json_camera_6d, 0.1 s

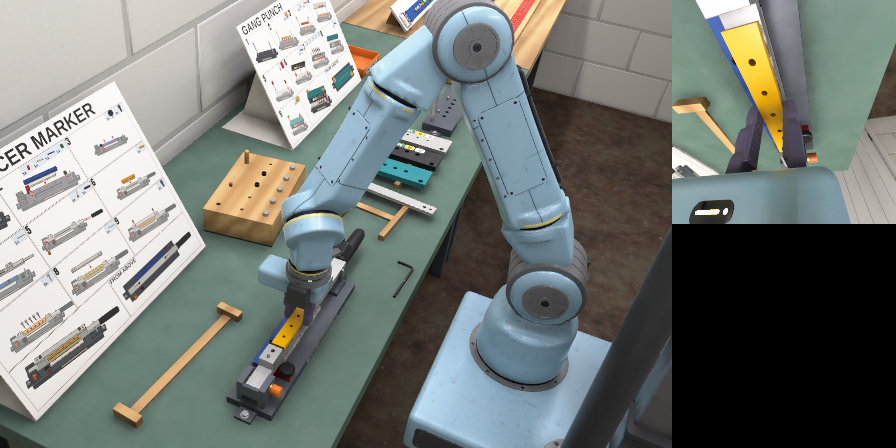R -50 147 1088, -9 78 62, 91 32 -27, 21. Base. Camera 1717, 9 -78 -62
{"arm": {"position": [-0.050, 0.147, 1.088], "rotation": [0.407, -0.537, 0.739, 0.909, 0.315, -0.272], "gripper": 0.021}, "base": [0.000, 0.000, 0.000]}

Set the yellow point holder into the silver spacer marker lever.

{"arm": {"position": [-0.050, 0.149, 1.090], "rotation": [0.406, -0.540, 0.738, 0.910, 0.314, -0.270], "gripper": 0.000}, "base": [0.000, 0.000, 0.000]}
